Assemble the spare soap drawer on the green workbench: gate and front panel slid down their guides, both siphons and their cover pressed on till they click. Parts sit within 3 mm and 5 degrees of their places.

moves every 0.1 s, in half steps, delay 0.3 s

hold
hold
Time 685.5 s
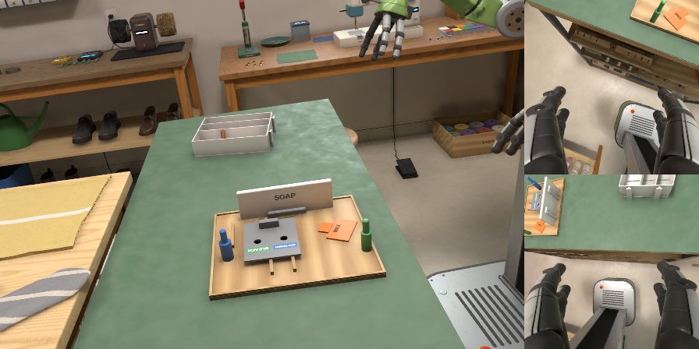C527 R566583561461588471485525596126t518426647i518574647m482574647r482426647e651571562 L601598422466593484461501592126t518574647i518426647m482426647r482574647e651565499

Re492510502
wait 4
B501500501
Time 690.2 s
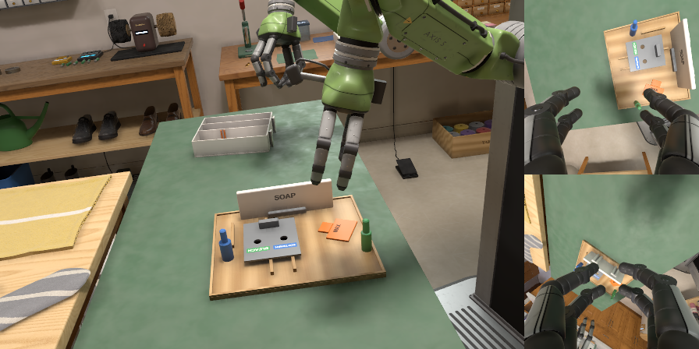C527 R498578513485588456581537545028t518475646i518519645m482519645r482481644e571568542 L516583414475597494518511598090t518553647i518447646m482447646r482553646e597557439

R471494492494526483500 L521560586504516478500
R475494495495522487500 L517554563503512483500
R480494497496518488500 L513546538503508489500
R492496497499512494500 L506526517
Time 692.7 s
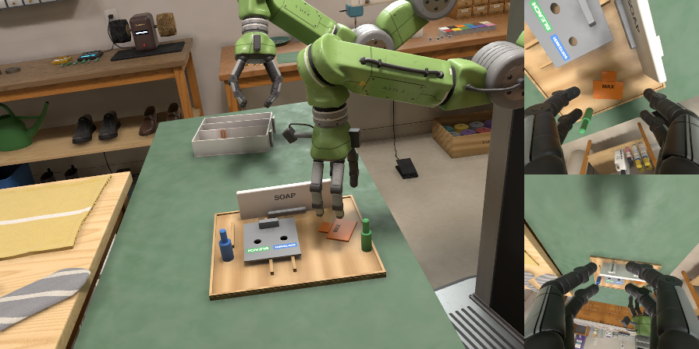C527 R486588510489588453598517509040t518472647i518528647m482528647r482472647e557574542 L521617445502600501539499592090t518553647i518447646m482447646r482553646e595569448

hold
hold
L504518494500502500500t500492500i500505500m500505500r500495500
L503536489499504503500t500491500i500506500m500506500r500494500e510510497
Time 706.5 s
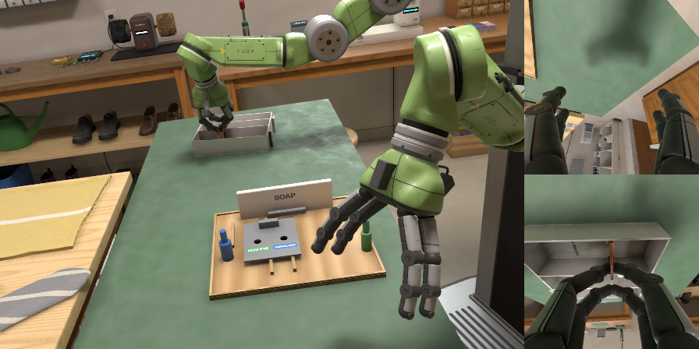C527 R456618563503590543400499510000t518494646i518507646m482504645r482495644e531564540 L520595364458587473554500416126t518574647i518426646m482426646r482574647e597579424

R503498501
hold
hold
hold
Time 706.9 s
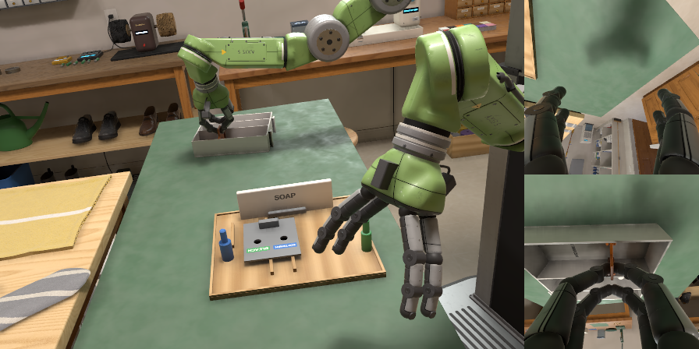C527 R456619563503590543400498510000t518495646i518507646m482504645r482495644e531564540 L520595364458587473554500416126t518574647i518426646m482426646r482574647e597579424

hold
hold
Rt500522488i500469481m500472482r500528482
R502498499t499500500i500499500m500499500r500501500
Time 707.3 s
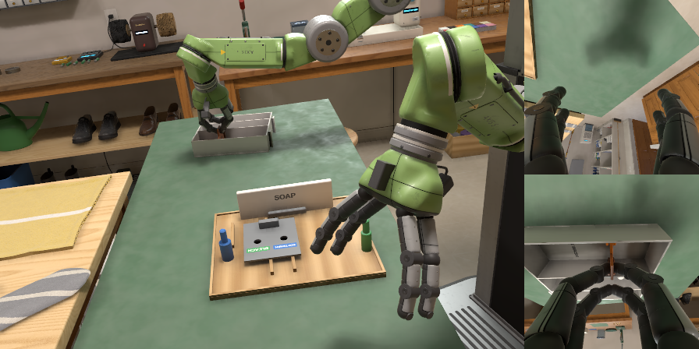C527 R455619563503590543400499510000t518495646i518507646m482504645r482495644e531564540 L520595364458587473554500416126t518574647i518426646m482426646r482574647e597579424

Rt500499500i500501500m500501500r500499500
Rt500499500m500501500r500499500
R504496500t500499499i500501499m500501499r500499499
R504494498t500498499i500501499m500501499r500499499
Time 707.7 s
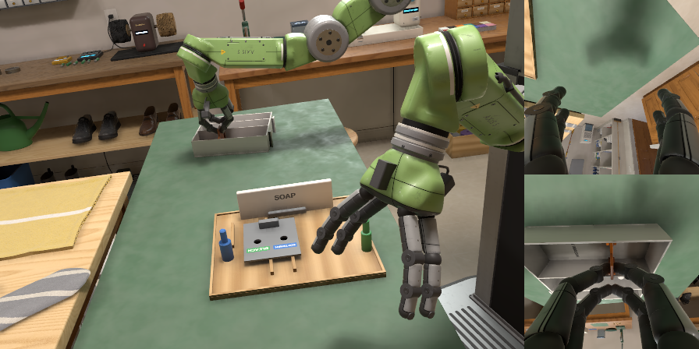C527 R455619563503590543400499510000t518493646i518508647m482506646r482494645e531564540 L520595364458587473554500416126t518574647i518426646m482426646r482574647e597579424

R503490496t500491499i500508499m500508500r500492500
R502486495t500485500i500514500m500515501r500485501
R503478489500498500500t500482501i500518501m500520502r500480502
R505470479499494498500t500486501i500515501m500517501r500484501
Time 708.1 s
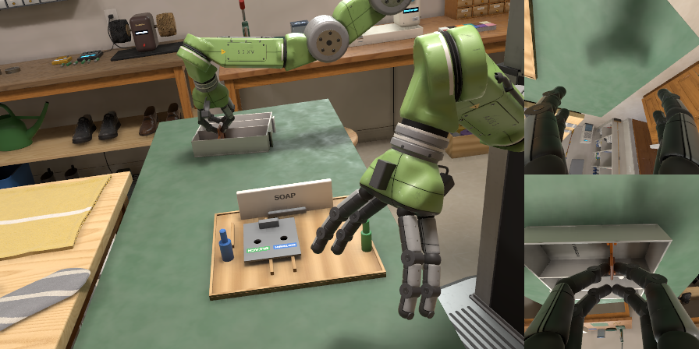C527 R456618562503590543400499509004t518490646i518510646m482508645r482492645e531564539 L520595364458587473554500416126t518574647i518426646m482426646r482574647e597579424

R517468455495484498500
R530472431492470497500i500504500r500495500
R543478408489456497500
R551484397488448495500
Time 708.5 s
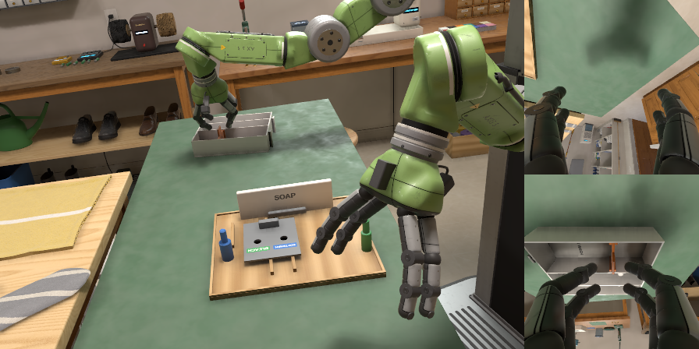C527 R456613559502591542400500506041t518471647i518528647m482527647r482473646e531563538 L520595364458587473554500416126t518574647i518426646m482426646r482574647e597579424

R555490393491444496500
R556492390492442497500
R557492388493440499500
R556492390493440499500
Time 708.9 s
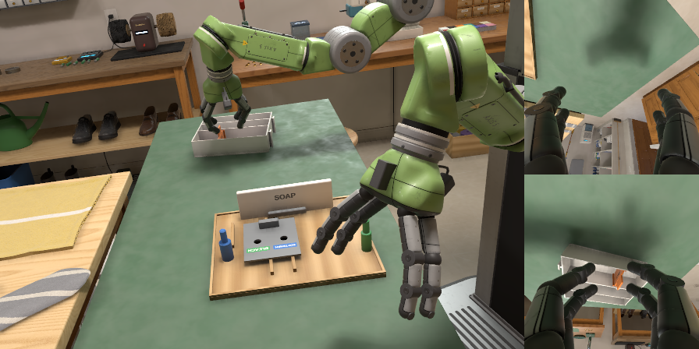C527 R465609539491594534404501474045t518470647i518530647m482530647r482470646e542570533 L520595364458587473554500416126t518574647i518426646m482426646r482574647e597579424

R554492391496440500500
R556492390497440504500
R556492390500440504500
R556492390501440506500
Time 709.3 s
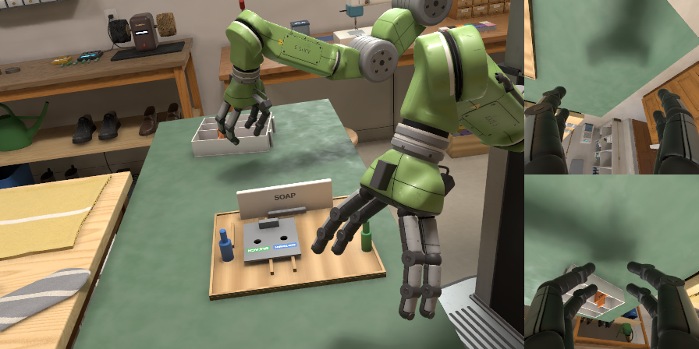C527 R476608515478595523424499435045t518470647i518530647m482530647r482470646e555576528 L520595364458587473554500416126t518574647i518426646m482426646r482574647e597579424

R554492391502442508500
R554494391503442510500
R553496397504444512500
R547496404505448513500
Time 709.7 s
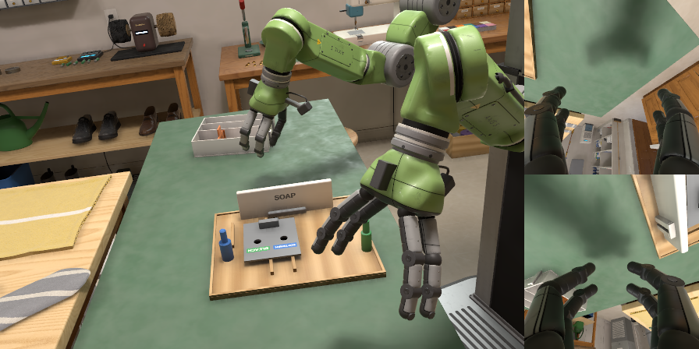C527 R487606491466593512459497409045t518470647i518530647m482530647r482470646e565580524 L520595364458587473554500416126t518574647i518426646m482426646r482574647e597579424

R533504425505460511500
R521510449504472507500
R510506475500486504500
hold
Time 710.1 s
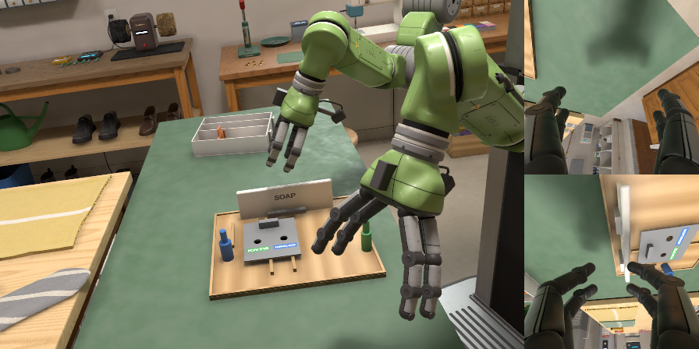C527 R497605470456590501497499400045t518470647i518530647m482530647r482470646e572582520 L520595364458587473554500416126t518574647i518426646m482426646r482574647e597579424

hold
hold
hold
hold
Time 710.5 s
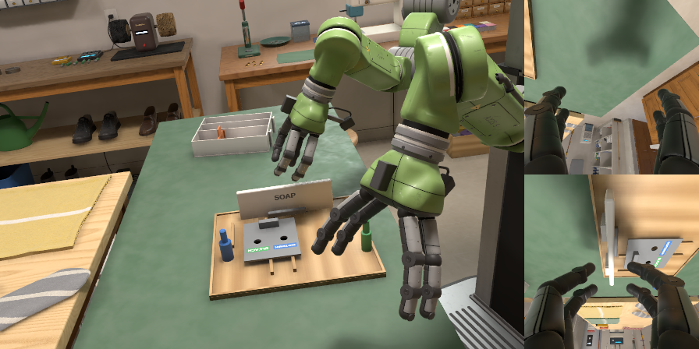C527 R498606464454589498505500400045t518470647i518530647m482530647r482470646e574582519 L520595364458587473554500416126t518574647i518426646m482426646r482574647e597579424

R500498504
hold
hold
hold
R492514502t500505500i500495500m500495500r500505500
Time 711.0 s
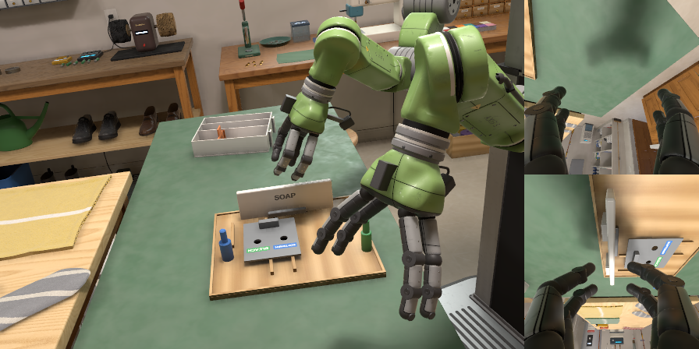C527 R498606465454589497505500400045t518470647i518530647m482530647r482470646e574582519 L520595364458587473554500416126t518574647i518426646m482426646r482574647e597579424

R484528499
R481532498500500500500t500505500i500495500m500495500
R482532500t500505500i500495500m500495500r500505500
R485530501t500505500i500495500m500495500r500504500
R488526504t500505500i500495500m500495500r500504500
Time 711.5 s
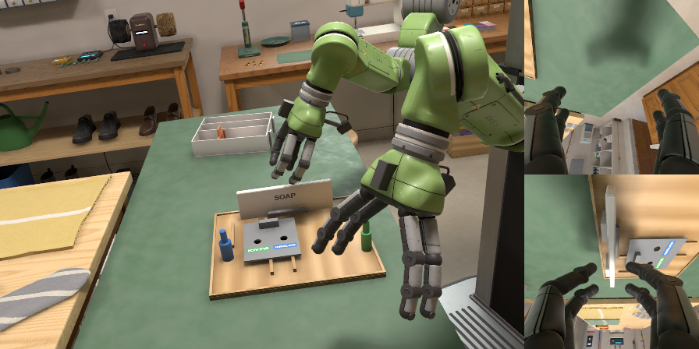C527 R496609464454589498505500400038t518473647i518527647m482527647r482473646e573583519 L520595364458587473554500416126t518574647i518426646m482426646r482574647e597579424

R495514503t500505500i500495500m500495500r500504500
R499502503t500505500i500495500m500495500r500504500
Rt500505500i500495500m500495500r500504500
Rt500505500i500495500m500495500r500504500
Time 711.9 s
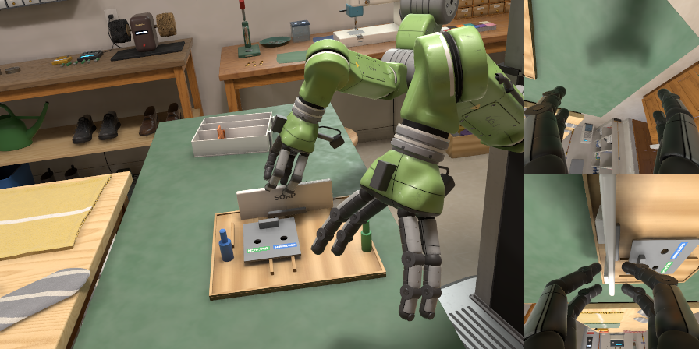C527 R493616464454589498505501400027t518479647i518522646m482522646r482478646e572584519 L520595364458587473554500416126t518574647i518426646m482426646r482574647e597579424

Rt500505500i500495500m500495500r500504500
Rt500505500i500495500m500495500r500504500
Rt500505500i500495500m500495500r500504500
Rt501500500i500499500m500495500r500504500
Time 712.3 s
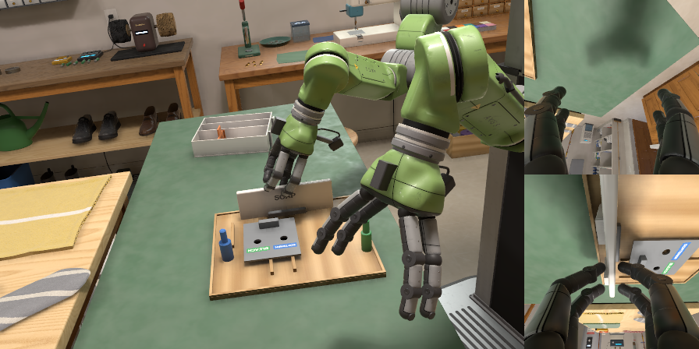C527 R492616464454589498505500400015t518485647i518516647m482516647r482482646e572584519 L520595364458587473554500416126t518574647i518426646m482426646r482574647e597579424

Rm500495500r500504500
Rt500499499i500500499m500495500r500505500
Rm500495500r500505500
Rr500505500
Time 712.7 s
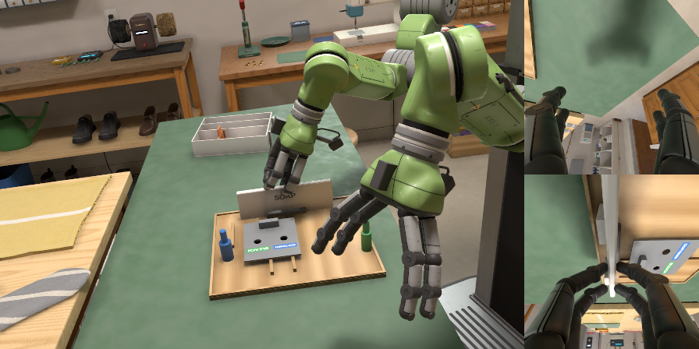C527 R492616464454589498505500400009t518489647i518513647m482510647r482487646e572584519 L520595364458587473554500416126t518574647i518426646m482426646r482574647e597579424

Rm500500499r500505500
Rt500508497i500490496m500489494r500510495
Rt500521490i500472485m500471482r500527483
Rt500526485i500464477m500463474r500534475
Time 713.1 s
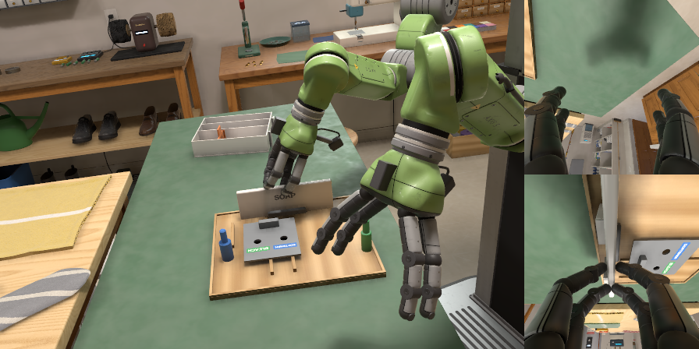C527 R492616464454589498505500400011t518487647i518513646m482506647r482492647e572584519 L520595364458587473554500416126t518574647i518426646m482426646r482574647e597579424

R500496504t500525485i500464477m500463474r500534475
R500480522502492499500t500526485i500463476m500463473r500535475
R501462546503482496500t500526484i500462475m500462472r500536473
R502462582503470492500t500528482i500459471m500460468r500539470
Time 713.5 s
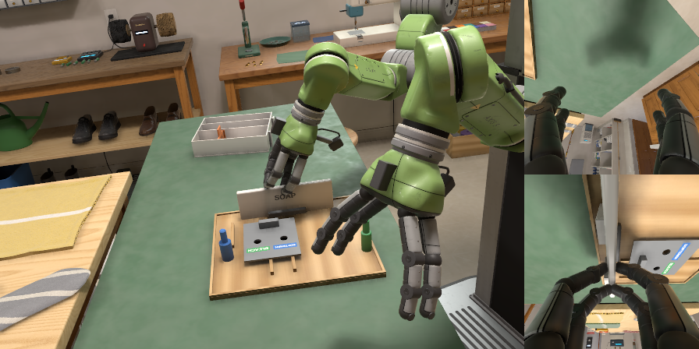C527 R492617464454589498505500400005t518490646i518511645m482504645r482494645e573584520 L520595364458587473554500416126t518574647i518426646m482426646r482574647e597579424

R503468611503458489500t500531479i500456466m500456462r500542464
R502476627504450491500t500534475i500452460m500453456r500546458
R502480631503448492500t500536473i500450456m500452452r500547454
R501482632503448492500
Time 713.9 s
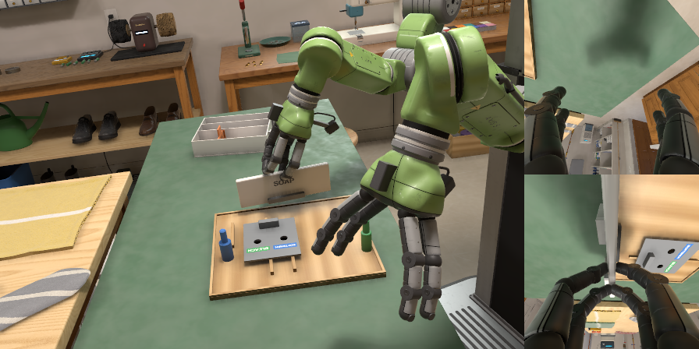C527 R492612470455589495514501401005t518491645i518511645m482504645r482494645e574584525 L520595363458587473554500416126t518574647i518426646m482426646r482574647e597579424

R500482631502448495500
R501484630501446497500
R502484631499446498500
R502482631497448499500
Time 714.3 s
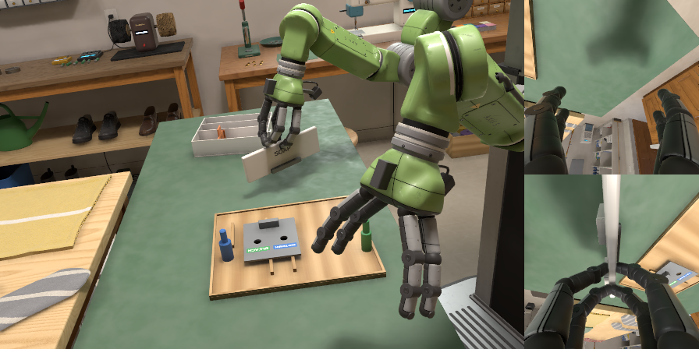C527 R493607500467592480552501415004t518491645i518511645m482503645r482495645e578585536 L520595364458587473554500416126t518574647i518426646m482426646r482574647e597579424

R502482631496448500500
R502482631496448500500
R501484630495448503500
R502488623491450505500e460426550 Le497502499
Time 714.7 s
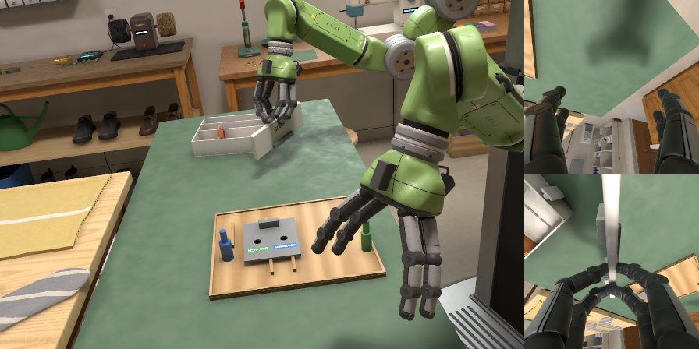C527 R493603527478592468581499441004t518491645i518511645m482503645r482495645e576581544 L520595364458587473554500416126t518574647i518426646m482426646r482574647e597579424

R503498611491456505500
R503514580496468505500
R502528548497480504500
R502520521
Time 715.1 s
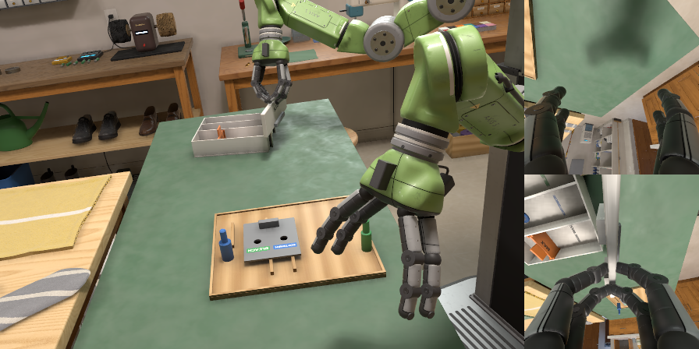C527 R493600553490590457597499475004t518491645i518511645m482503645r482495645e568569553 L520595364458587473554500416126t518574647i518426646m482426646r482574647e597579424

hold
hold
R504498498
hold
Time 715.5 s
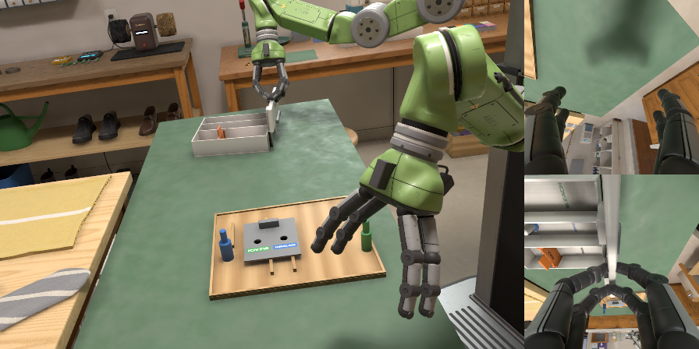C527 R493604565496588452600500491004t518491645i518511645m482503645r482495645e563564559 L520595364458587473554500416126t518574647i518426646m482426646r482574647e597579424

hold
R502498499
R504498498
R504498498
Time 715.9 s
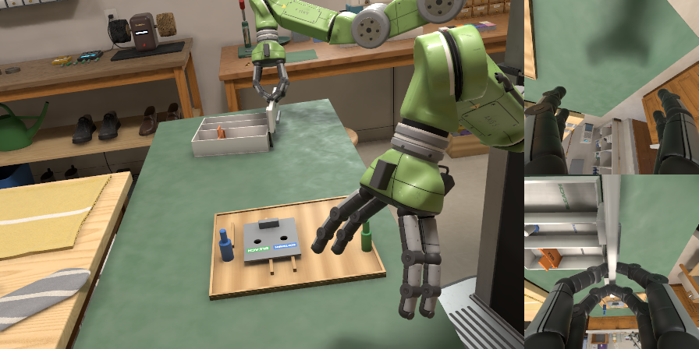C527 R494604565495588453600500491004t518491645i518511645m482503645r482495645e564564559 L520595364458587473554500416126t518574647i518426646m482426646r482574647e597579424

hold
hold
R500500500502500499500
R500504500
R499508498501500497500
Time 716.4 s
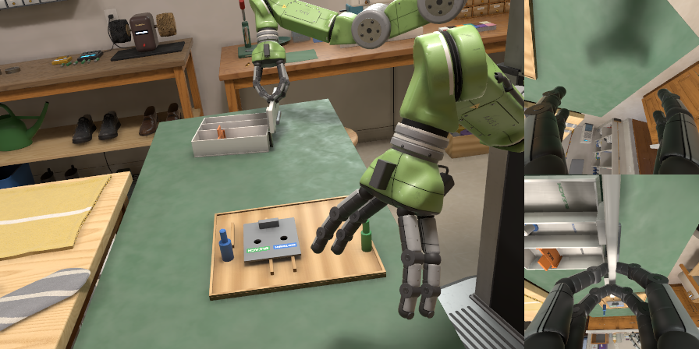C527 R494605564495588453600500491004t518491645i518511645m482503645r482495645e564565559 L520595364458587473554500416126t518574647i518426646m482426646r482574647e597579424

R499510498501500497500
R500510500
R503510501
R503508501
